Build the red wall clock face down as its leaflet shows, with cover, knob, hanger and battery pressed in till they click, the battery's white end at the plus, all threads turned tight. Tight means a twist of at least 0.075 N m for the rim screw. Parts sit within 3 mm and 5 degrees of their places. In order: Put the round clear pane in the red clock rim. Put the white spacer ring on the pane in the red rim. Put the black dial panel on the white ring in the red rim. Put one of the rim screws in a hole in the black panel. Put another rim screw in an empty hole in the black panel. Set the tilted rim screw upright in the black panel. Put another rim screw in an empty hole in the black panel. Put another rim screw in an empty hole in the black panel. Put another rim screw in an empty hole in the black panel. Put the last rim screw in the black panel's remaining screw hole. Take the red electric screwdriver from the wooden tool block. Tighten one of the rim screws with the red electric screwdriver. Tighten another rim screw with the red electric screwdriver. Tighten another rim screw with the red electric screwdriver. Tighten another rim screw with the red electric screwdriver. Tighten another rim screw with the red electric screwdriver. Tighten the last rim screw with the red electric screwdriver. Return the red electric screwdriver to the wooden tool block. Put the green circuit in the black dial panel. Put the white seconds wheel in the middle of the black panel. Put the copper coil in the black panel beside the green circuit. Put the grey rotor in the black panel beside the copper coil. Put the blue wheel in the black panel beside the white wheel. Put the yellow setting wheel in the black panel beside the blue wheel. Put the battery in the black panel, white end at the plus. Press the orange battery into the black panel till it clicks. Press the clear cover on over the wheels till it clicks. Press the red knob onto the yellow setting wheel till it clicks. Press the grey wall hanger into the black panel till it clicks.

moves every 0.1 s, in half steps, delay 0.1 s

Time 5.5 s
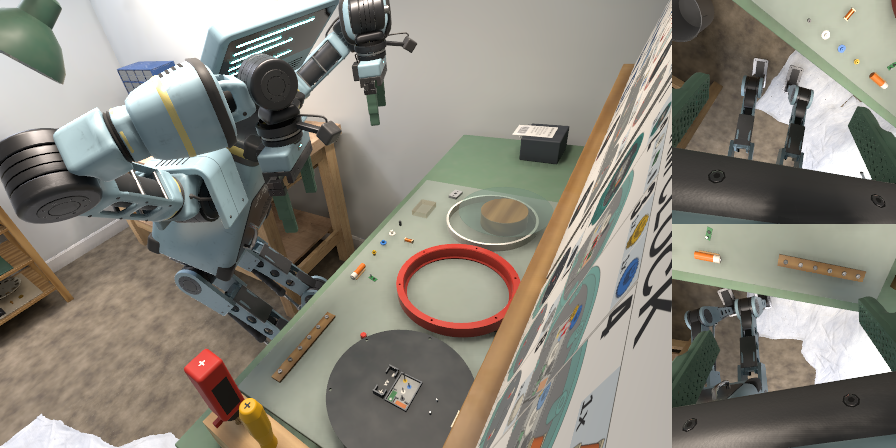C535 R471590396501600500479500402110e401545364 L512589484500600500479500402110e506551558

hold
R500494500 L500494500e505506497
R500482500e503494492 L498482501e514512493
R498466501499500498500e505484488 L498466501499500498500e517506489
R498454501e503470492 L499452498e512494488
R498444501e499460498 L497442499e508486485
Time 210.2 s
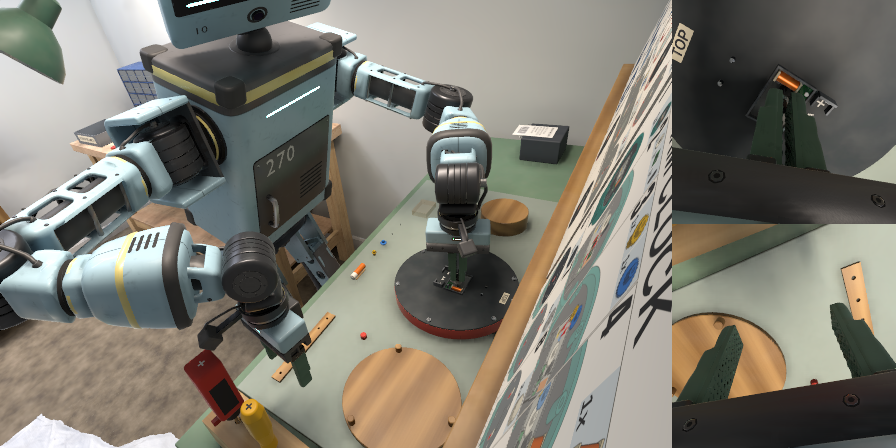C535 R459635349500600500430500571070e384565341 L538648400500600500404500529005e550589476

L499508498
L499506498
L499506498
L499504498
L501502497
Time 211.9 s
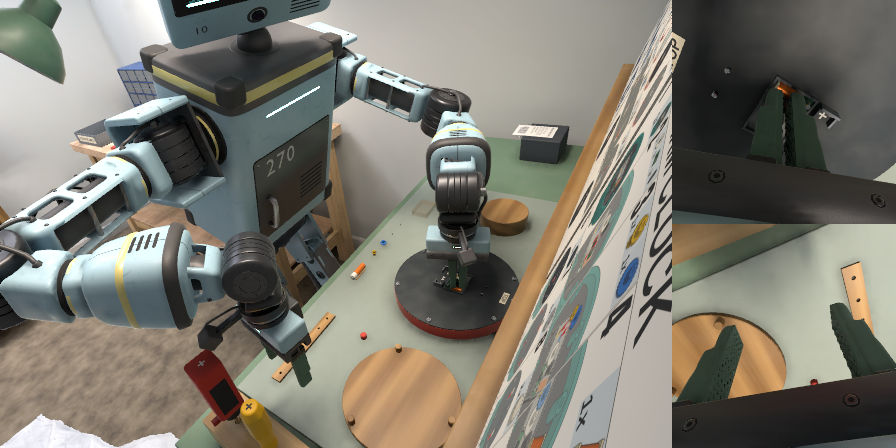C535 R459635349500600500430500571070e384565341 L538652399500600500404500529005e549591475

L500502500500502500506
hold
hold
hold
hold
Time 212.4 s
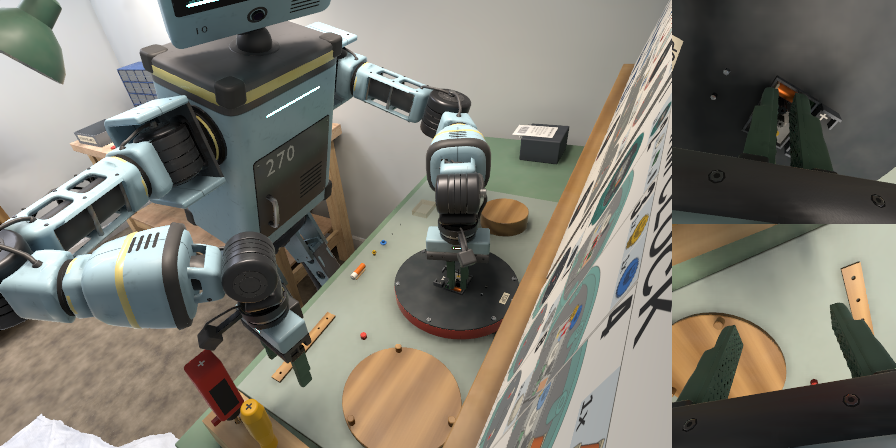C535 R459635349500600500430500571070e384565341 L538653399500600500404500530011e549592475

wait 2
L500496500
L500490500
L501482502
L500478504500498500500
L492476515500492500500
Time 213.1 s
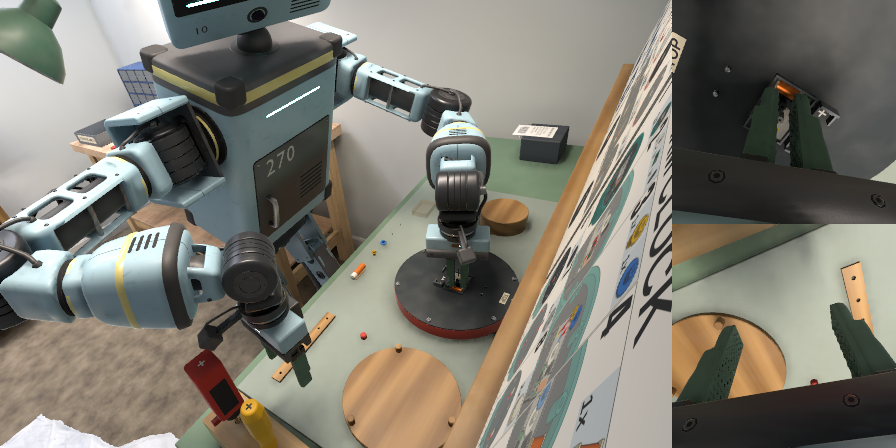C535 R459635349500600500430500571070e384565341 L538651399500600500404500530011e550591475

L481478529500488500500
L467484552500480500500e523500538
L456494570501472502500e526508549
L449500583501466502500
L446504589503464501506
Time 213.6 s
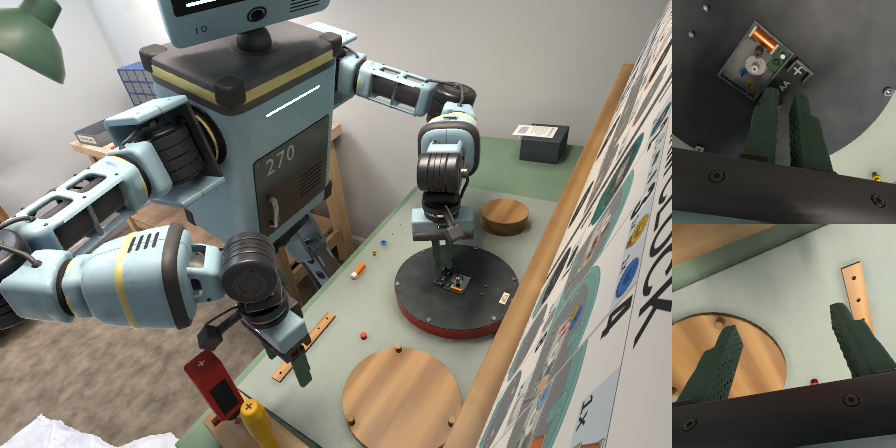C535 R459635349500600500430500571070e384565341 L530646412500600499401500512011e556592486

L446500589503464501500
L446502589501464502500
L446504589500462500500
L446508589503462501500
L447516584503464501500e500528540
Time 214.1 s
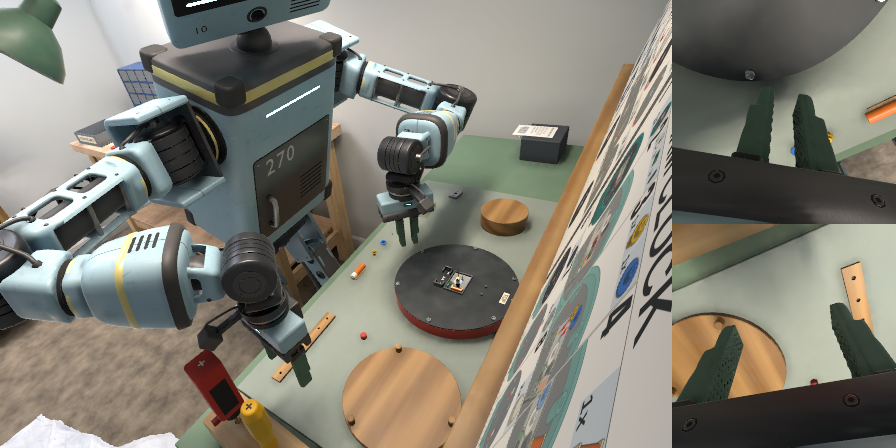C535 R459635349500600500430500571070e384565341 L515646436500600499403500477017e558599500

L453528577501468502500
L465536560500474500500
L474540542500480500500
L485530523503488501500
L494520510
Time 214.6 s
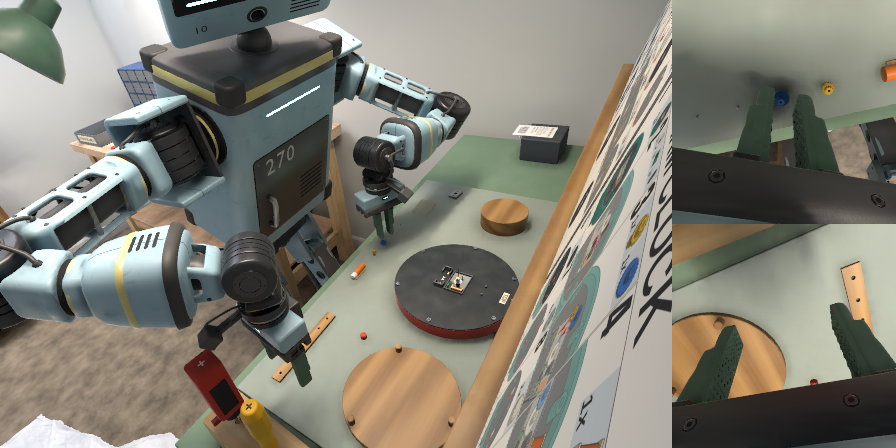C535 R459635349500600500430500571070e384565341 L505654451500600499411500455017e557606508

L501510502500498500500
hold
hold
hold
L499504498
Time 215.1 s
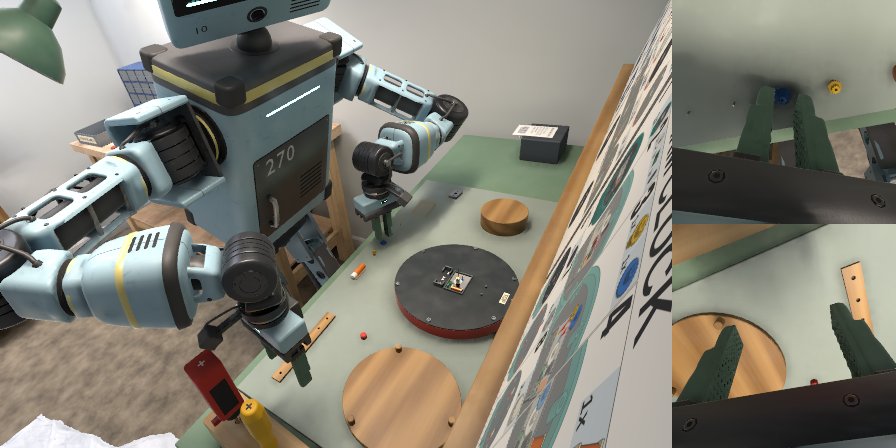C535 R459635349500600500430500571070e384565341 L505656453500600500412500453017e556608509

L499510498
L500516500
L500518500
L500516500
L500512500
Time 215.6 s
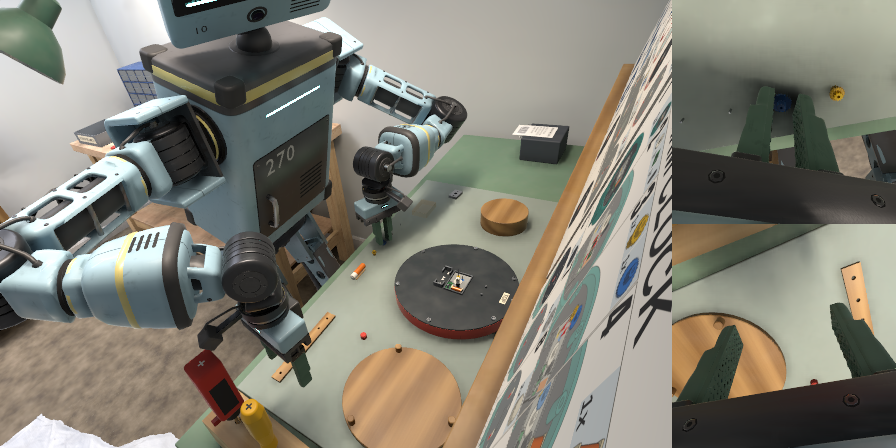C535 R459635349500600500430500571070e384565341 L504660452500600500412500453017e555609510

L500508500
hold
hold
L500500500500500500496
hold
L500500500500500500496
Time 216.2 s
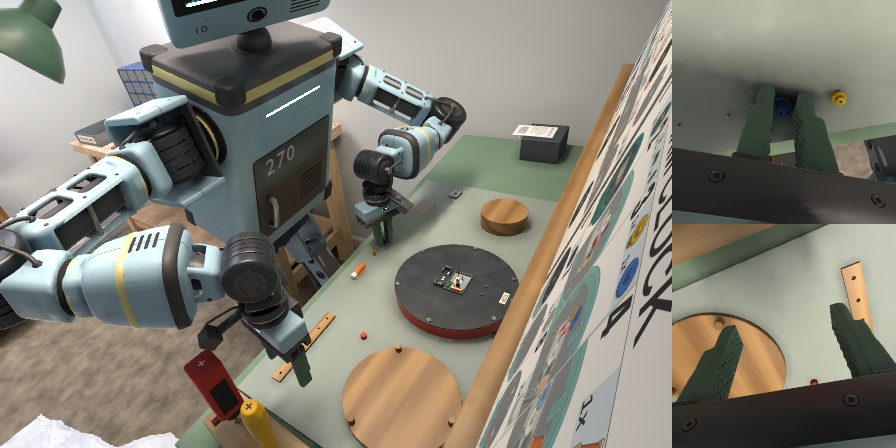C535 R459635349500600500430500571070e384565341 L504661452500600500412500453013e555610510

L500500500500500500497
L500500500500500500497
L500500500500500500497
hold
L500498500500500500497
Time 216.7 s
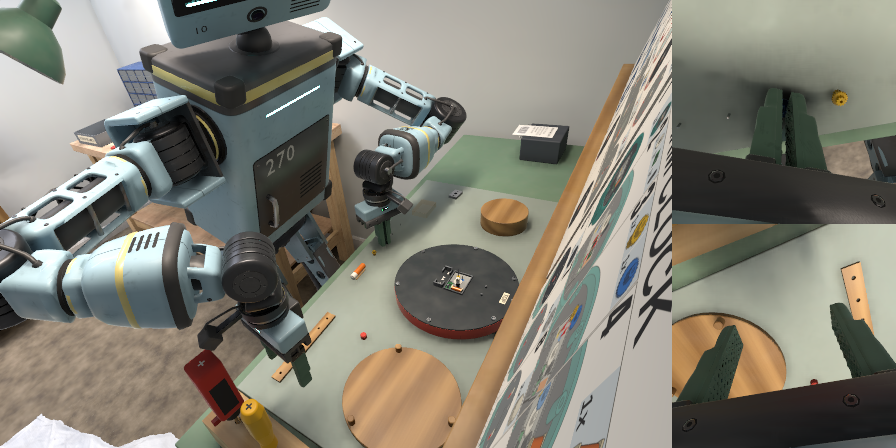C535 R459635349500600500430500571070e384565341 L505661452500600500412500453005e555610510

hold
hold
L500500500500500500506
hold
hold
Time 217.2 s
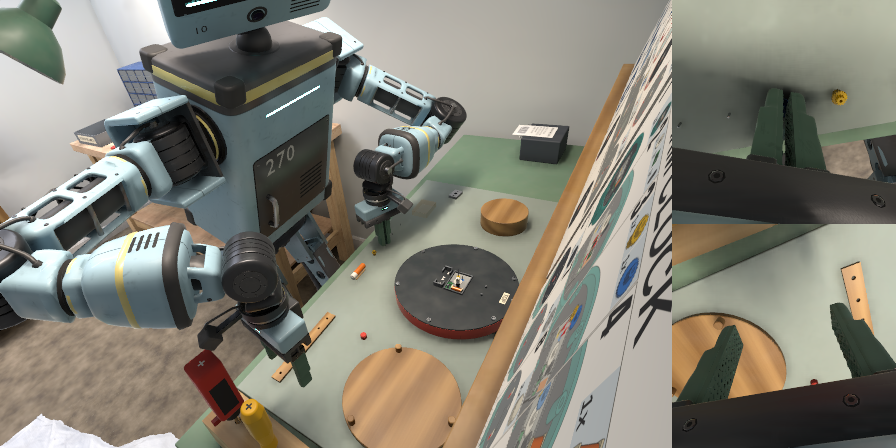C535 R459635349500600500430500571070e384565341 L505661452500600500412500453004e555610510

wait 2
L500498500
L500492500
L500480500
L501470497
L508456489500494500500
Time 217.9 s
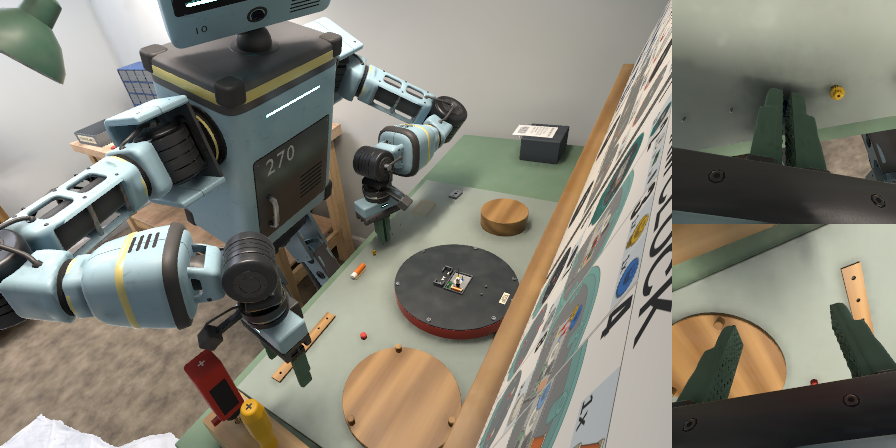C535 R459635349500600500430500571070e384565341 L505658452500600500412500453005e555609510

L518448478500486500500
L530448461501476502500e511470472
L543454446501466502500e516454465
L552466432500462500500e514452464
L559480424500460500500e505466464
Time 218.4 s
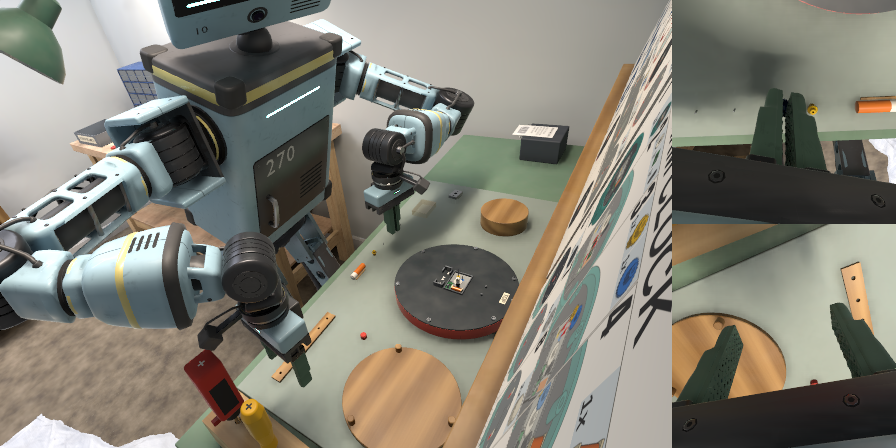C535 R459635349500600500430500571070e384566341 L512645443499600500424500435005e558602504

L562492421500458500500
L563498420499458498500
L563498420499460498500
L562500418497460499500
L562504421497460499500
